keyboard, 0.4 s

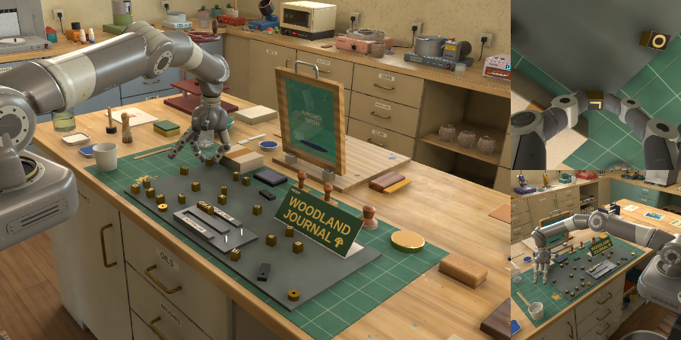R -136 650 1491, -5 100 1, -99 -5 15, 15, tips 0 -21 175, 30 113 166, 0 18 178, -30 115 165. Base. Camera 693, 1 42 91, 100 -2 0

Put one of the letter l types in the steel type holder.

> d1 r34 s7 e7 x15 index 0 -5 3 ring 0 -8 5
